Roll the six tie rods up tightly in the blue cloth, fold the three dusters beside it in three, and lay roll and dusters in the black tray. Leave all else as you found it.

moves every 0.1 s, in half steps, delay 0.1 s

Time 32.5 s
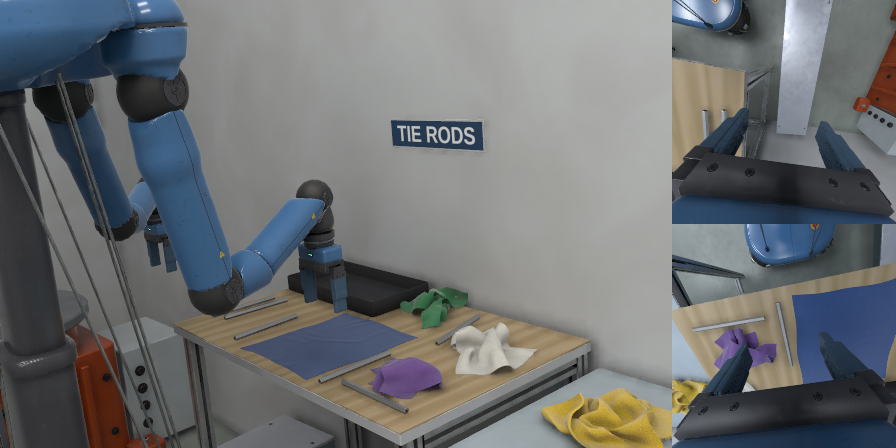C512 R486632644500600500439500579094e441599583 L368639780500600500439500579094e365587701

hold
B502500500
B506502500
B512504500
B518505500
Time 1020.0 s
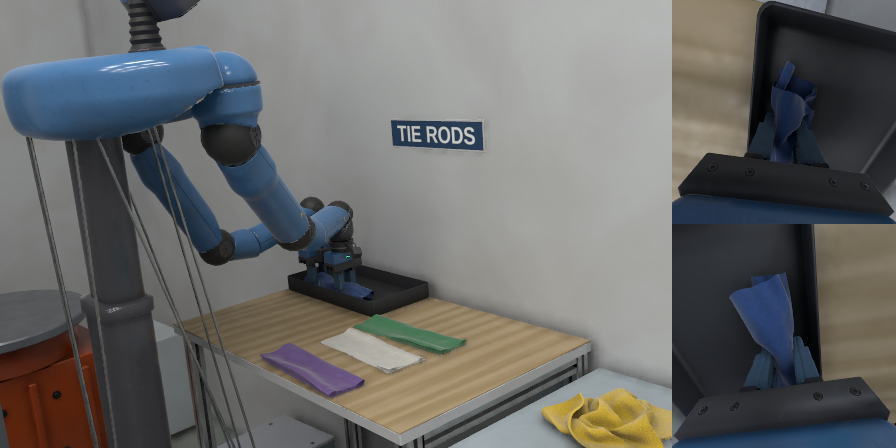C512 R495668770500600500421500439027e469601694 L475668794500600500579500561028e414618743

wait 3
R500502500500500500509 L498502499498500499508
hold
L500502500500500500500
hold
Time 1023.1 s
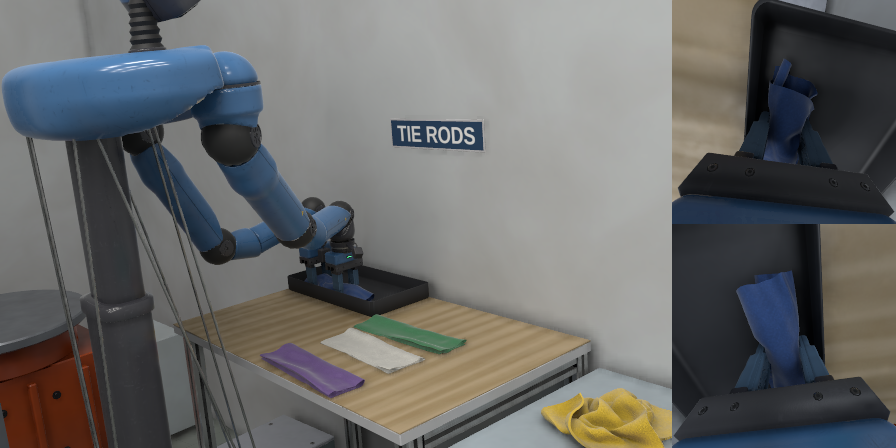C512 R495668770500600500421500439041e470600695 L476669795500600500579500561040e415618744

hold
hold
L500498500500500500504
R499500497500500500503
R500500500
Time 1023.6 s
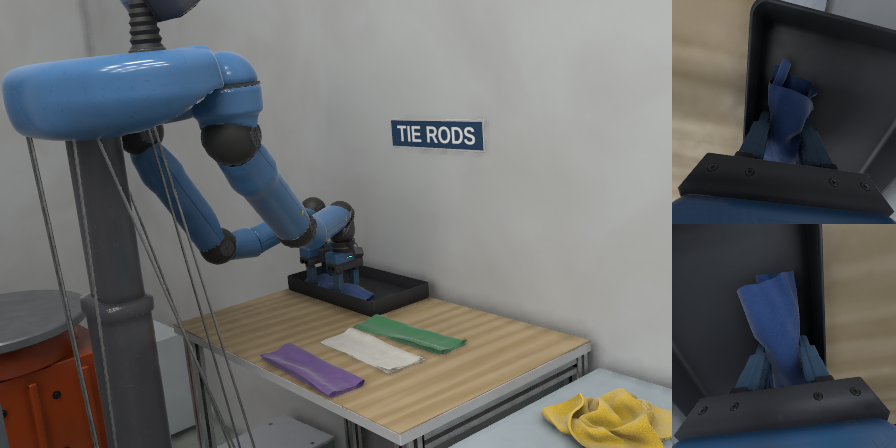C512 R496669770500600500421500439041e470599695 L476669795500600500579500561040e415618744

L500500500
R502498501500500500507 L500500500500500500507
hold
L502500501
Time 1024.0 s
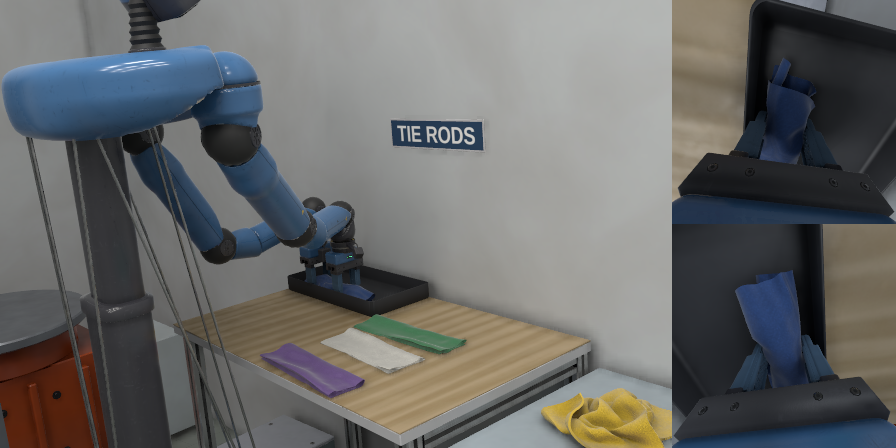C512 R496669770500600500421500439048e470599696 L476669795500600500579500561047e415618744

hold
L500498500
hold
hold
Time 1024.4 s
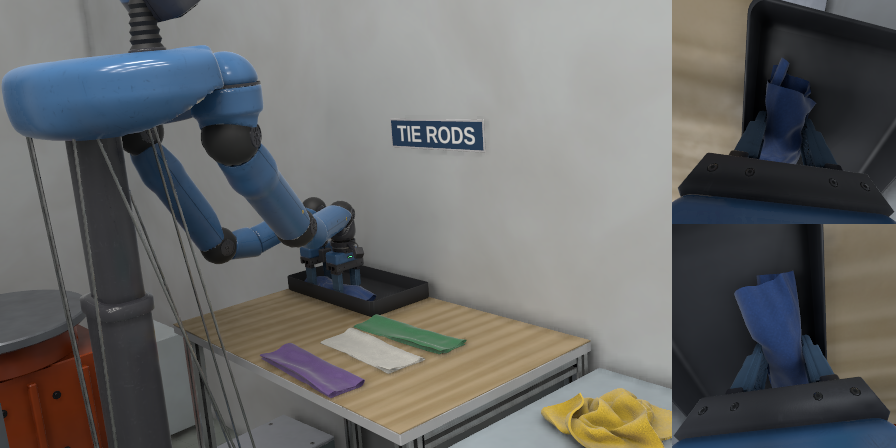C512 R496669770500600500421500439048e470599696 L477669795500600500579500561047e415617744

hold
hold
hold
hold
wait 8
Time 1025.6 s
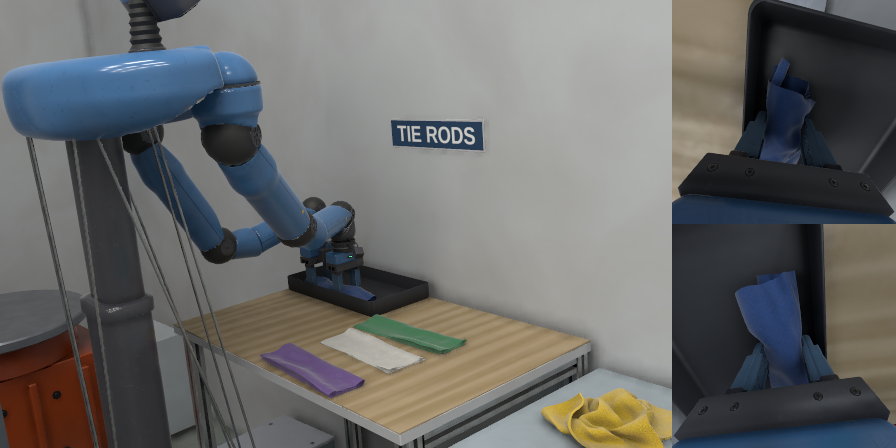C512 R496669770500600500421500439048e470599696 L477669795500600500579500561047e415617744

hold
hold
hold
hold
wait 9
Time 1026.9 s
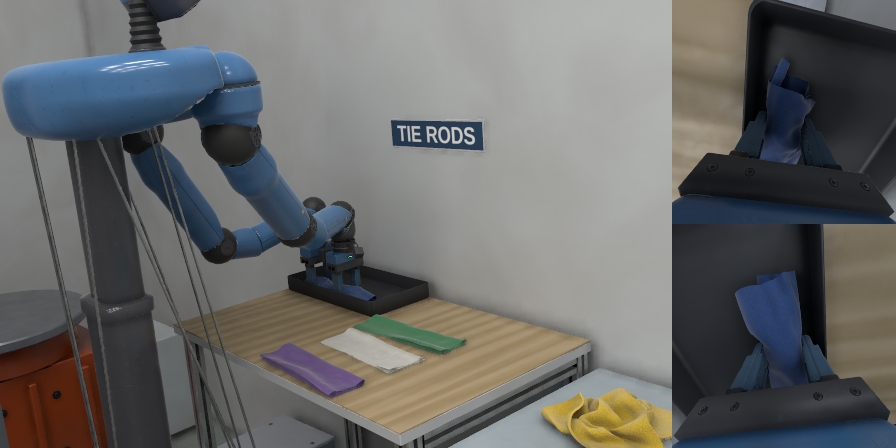C512 R496669770500600500421500439048e470599696 L477669795500600500579500561047e415617744

hold
hold
hold
hold
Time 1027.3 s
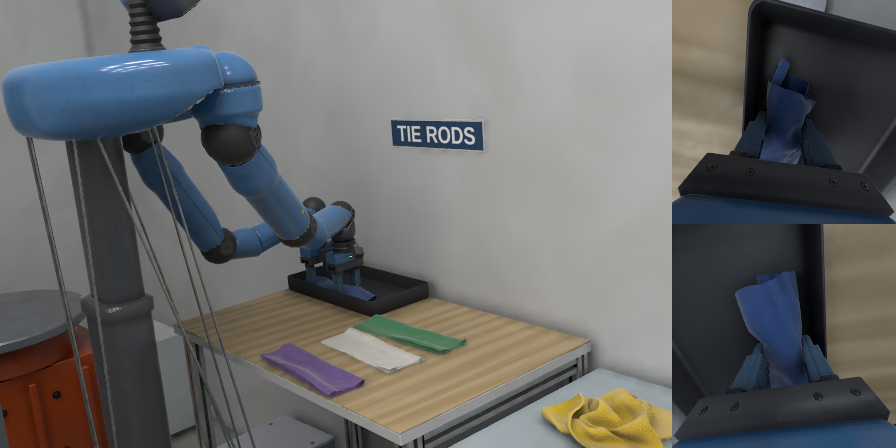C512 R496669770500600500421500439048e470599696 L477669795500600500579500561047e415617744

hold
hold
hold
hold
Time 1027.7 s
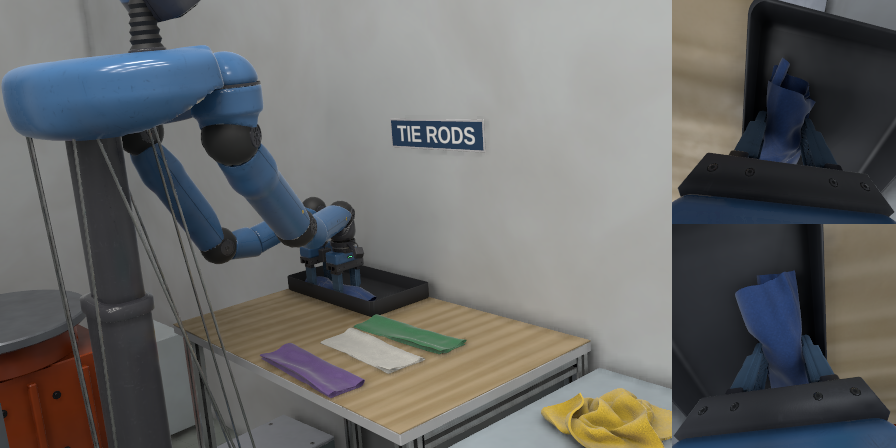C512 R496669770500600500421500439048e470599696 L477669795500600500579500561047e415617744

hold
hold
hold
hold
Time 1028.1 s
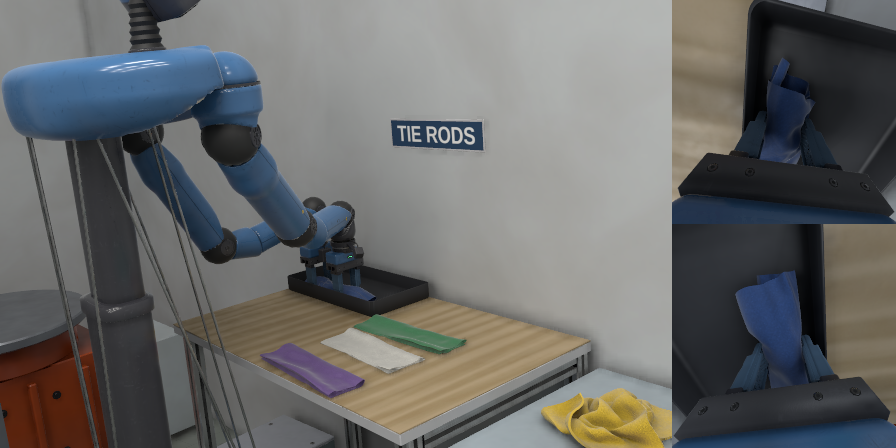C512 R496669770500600500421500439048e470599696 L477669795500600500579500561047e415617744

hold
hold
hold
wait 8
R500496500 L500496500
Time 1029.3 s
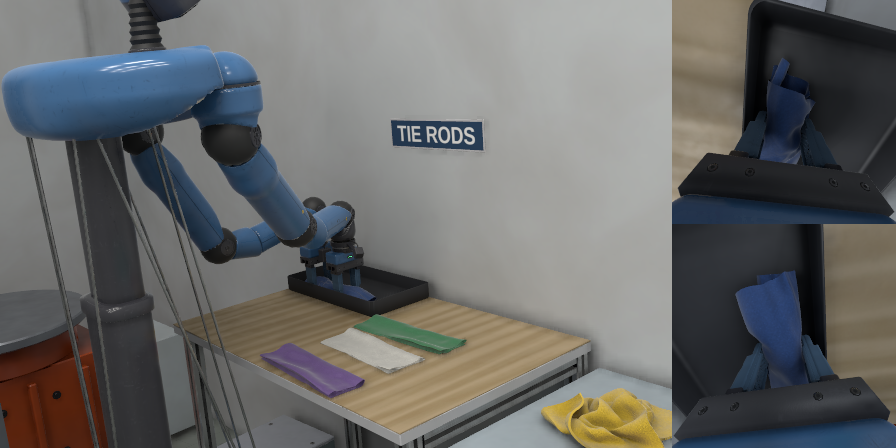C512 R496669770500600500421500439048e470599696 L477669795500600500579500561047e415617744

R500492500 L500492500
R500488500 L500488500
R500488500 L500488500
R500488500 L500488500
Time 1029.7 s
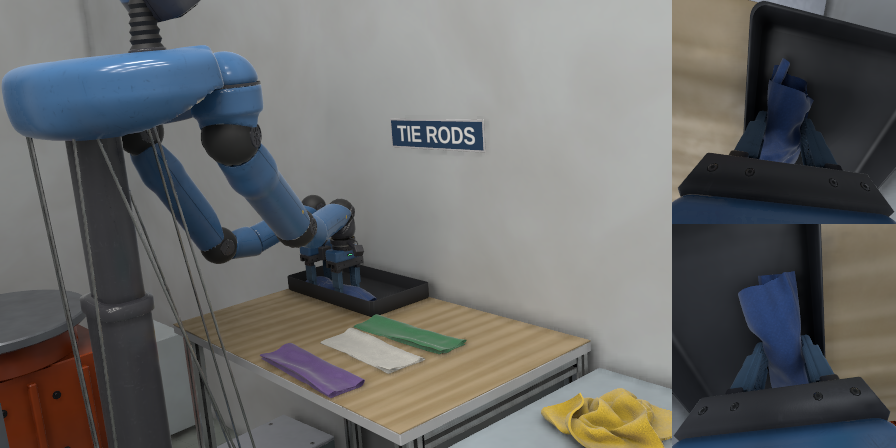C512 R496667771500600500421500439048e470599695 L477667795500600500579500561047e415617744

R500488500 L500488500
R500490500 L500488500
R500490500 L500488500
R500484500 L500486500
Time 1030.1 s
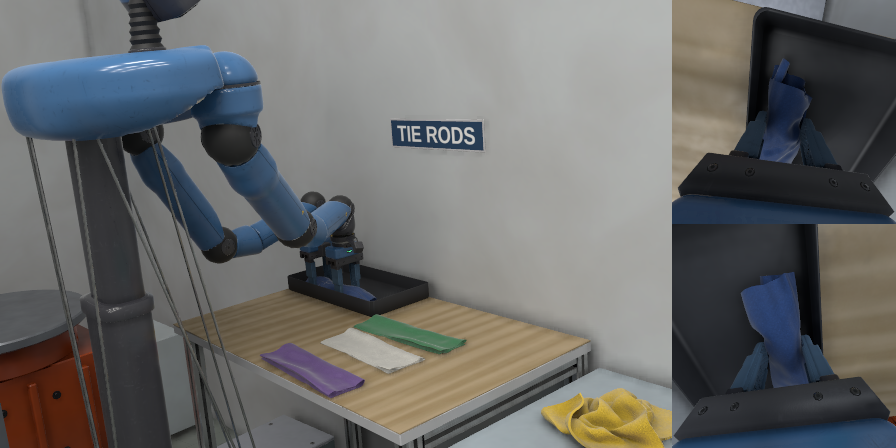C512 R496664771500600500421500439048e470599695 L477664795500600500579500561047e416617745

R498478499 L498480499
R498474499 L498474499
R501474498 L500474500
R502474496 L500474496
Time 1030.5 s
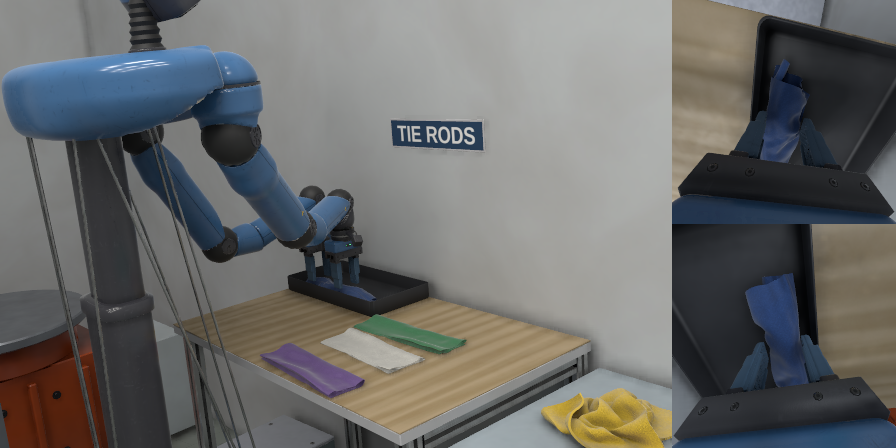C512 R496660771500600500421500439048e470600695 L477660795500600500579500561047e416617745

R499474493 L500472491
R497474488 L498474486
R497474481 L497476481
R498482484 L498482486
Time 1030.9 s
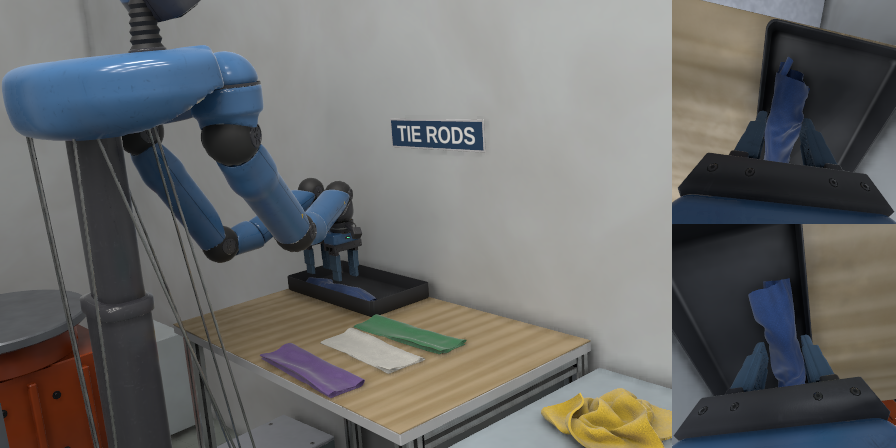C512 R496654769500600500421500439048e470601694 L476654793500600500579500562047e416617745

R499492493 L499492493
hold
hold
hold
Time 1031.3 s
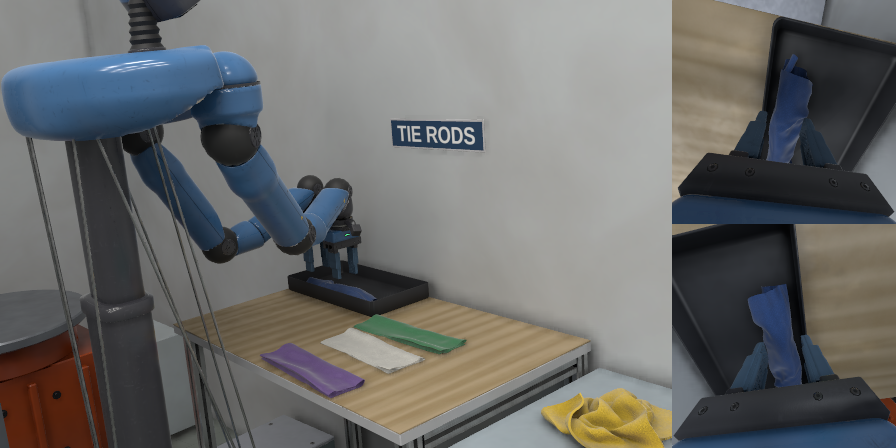C512 R495652767500600500421500439048e469603692 L476652791500600500579500561047e416617744

hold
hold
hold
hold
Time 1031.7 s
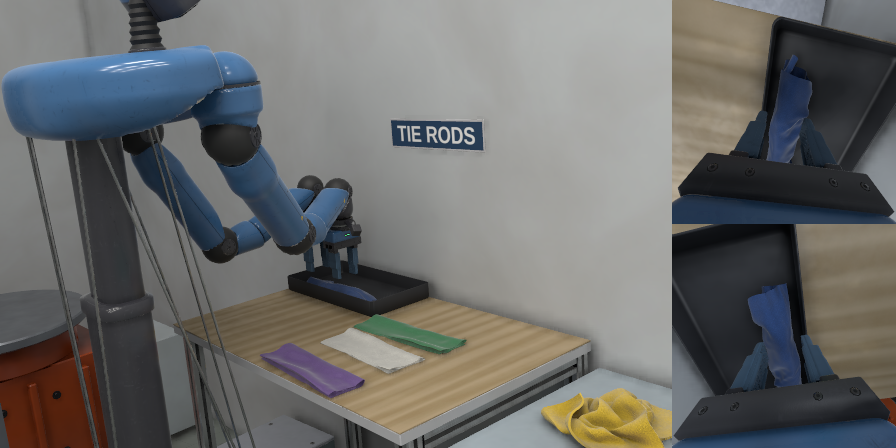C512 R495652767500600500421500439048e469603692 L476652791500600500579500561047e416617744

hold
hold
hold
hold
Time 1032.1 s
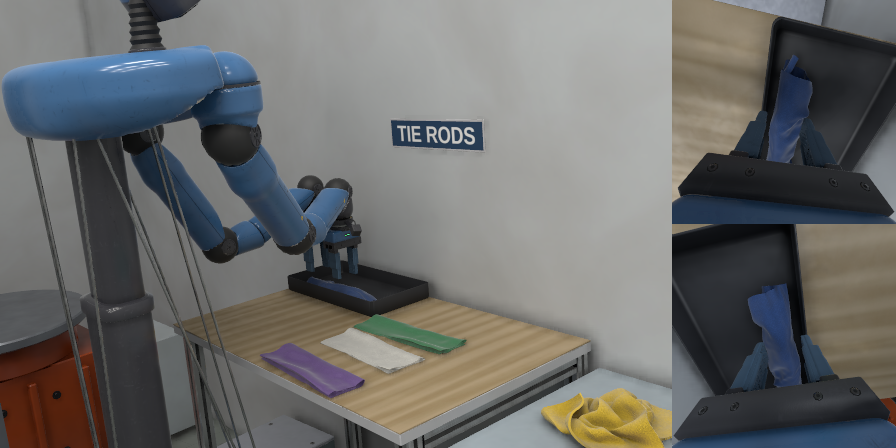C512 R495652767500600500421500439048e469603692 L476652792500600500579500562047e416617744

hold
hold
hold
hold
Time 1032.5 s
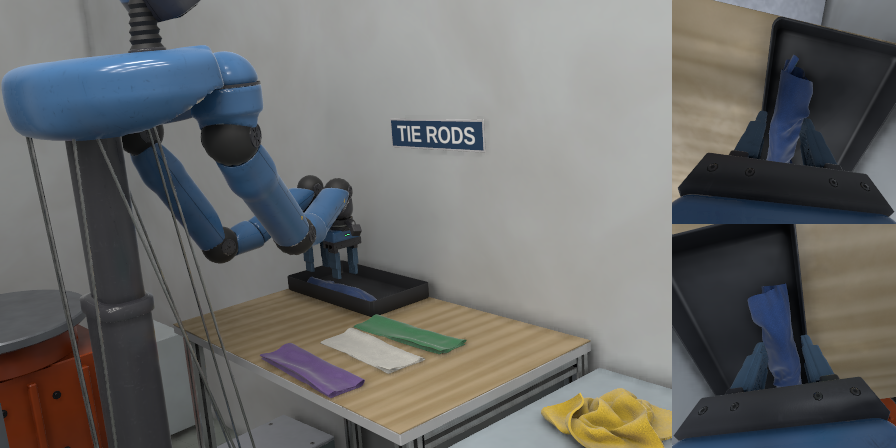C512 R495652767500600500421500439048e469603692 L476652791500600500579500562047e416617744

hold
hold
hold
hold
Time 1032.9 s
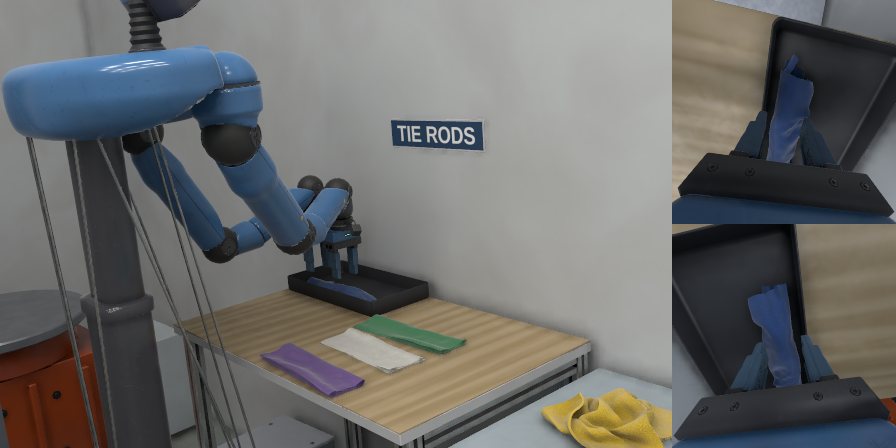C512 R495652767500600500421500439048e469603692 L476652791500600500579500562047e416617744

hold
hold
hold
hold
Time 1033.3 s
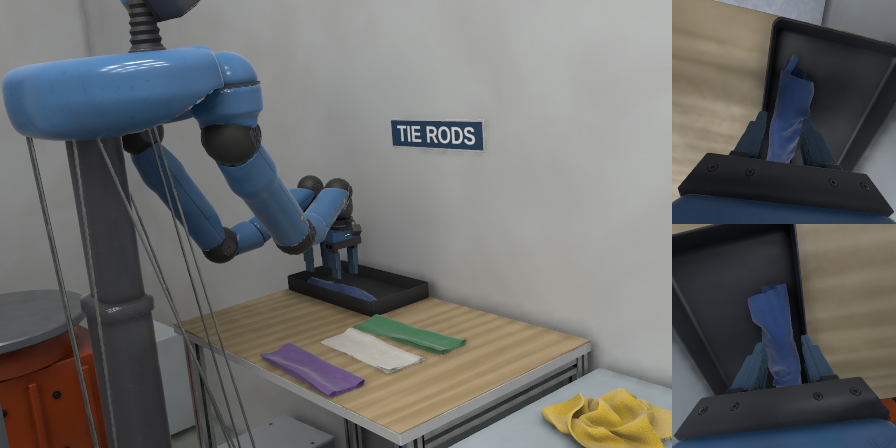C512 R495652767500600500421500439048e469603692 L476652791500600500579500562047e416617744

hold
hold
hold
hold
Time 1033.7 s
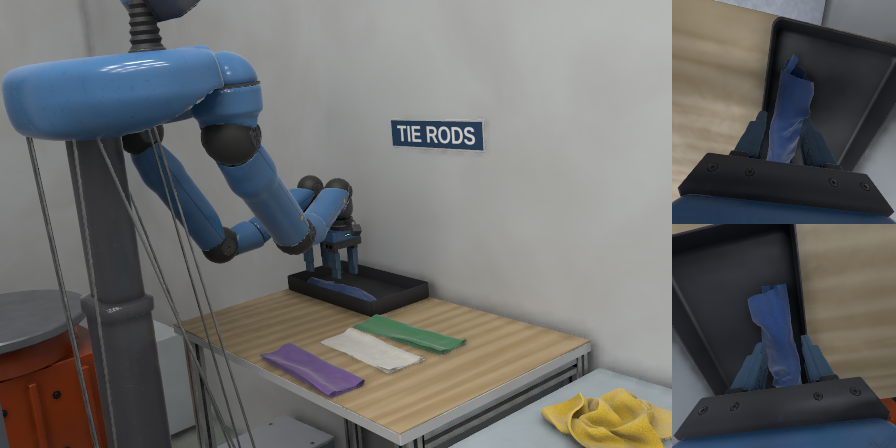C512 R495652767500600500421500439048e469603692 L476652791500600500579500562047e416617744

hold
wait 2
R513500475500510500500 L508500482500490500500
R526502450500522500500 L516502463498478499500
R536506435501528503500 L521504452497470501500
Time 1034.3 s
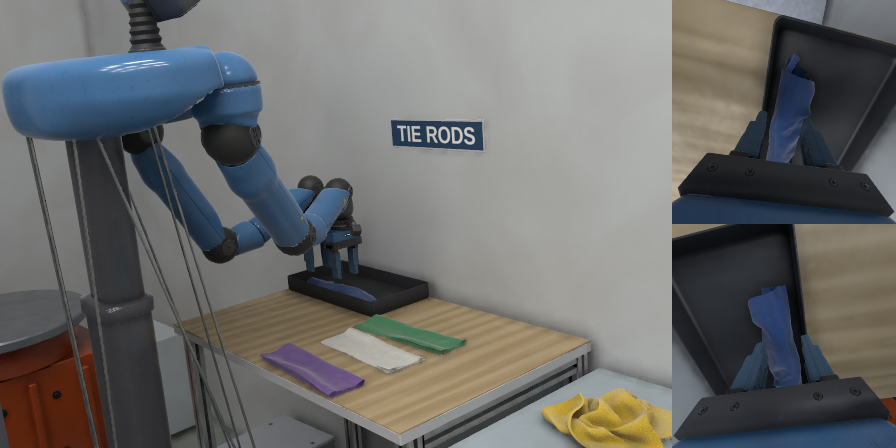C512 R497652765500600500419500441048e470604691 L477653790500600500577500564047e416617743

R541504428501530503500 L522504446497468501500
R541504426499532502500 L522504446498466499500
R541506428499532502497 L523504449498466499500
R540506430499532502500 L523504449497468501500
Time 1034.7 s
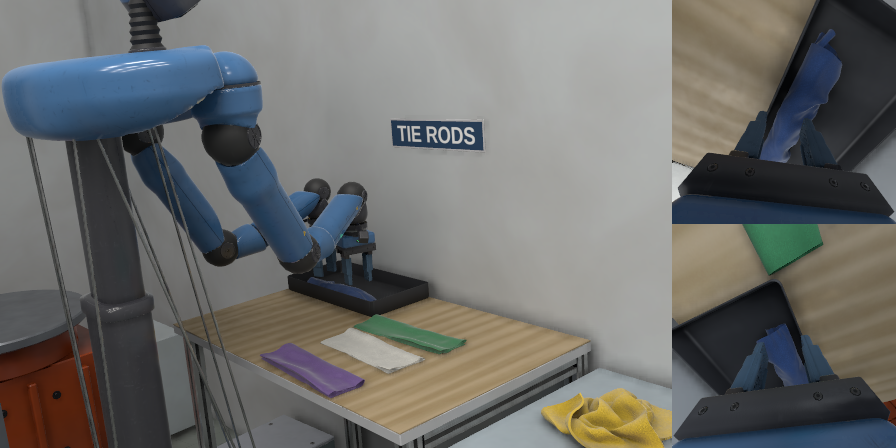C512 R505653750498600501408499461048e472612679 L482654779500600499559501581047e417618739

R541504428499532502500 L524504447497466501497
R541504428499530502500 L524504447498466499500
R541504428499530502500 L524504447498468499500
R541504428499532502500 L524504447496468500500
